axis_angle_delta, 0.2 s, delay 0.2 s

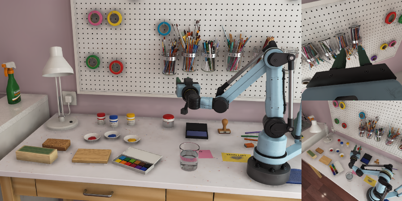R 418 72 1102, 85 -52 13, 52 85 1, 38. Camera -556 1013 1455, 75 -58 -31, -61 -79 0

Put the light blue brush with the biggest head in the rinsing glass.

position: 1.4 -7.9 6.1; rotation: -0.23 -0.97 0.01 26.1
